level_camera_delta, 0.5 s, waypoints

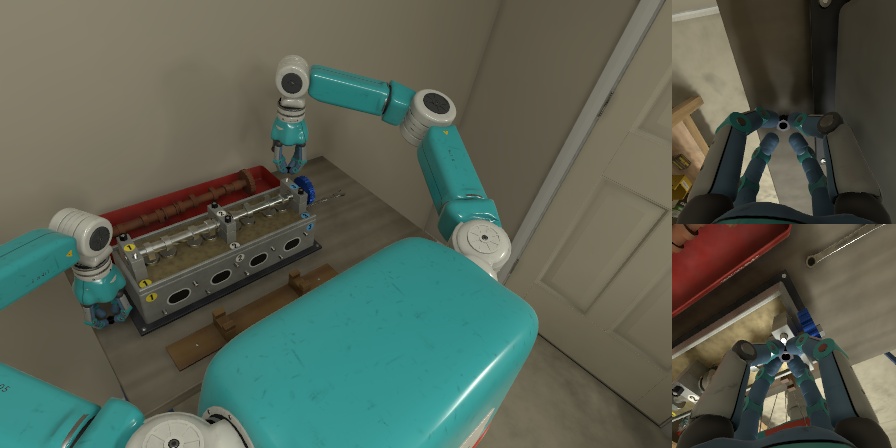R -47 541 837, 0 100 0, 83 0 -56, 9, tips 0 -9 123, 12 0 123, 0 14 123, -11 0 123. L -355 711 513, -1 100 0, 22 0 98, 18, tips 0 15 123, 16 0 123, 0 -17 123, -16 0 123. Base. Camera 732, 8 64 76, 99 -12 0

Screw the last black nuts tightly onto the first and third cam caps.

R500500500500500500491t500503499i493502497m500491496r506502497 L500511500500502500482t500493500i492500499m500504500r506500500 B500500500
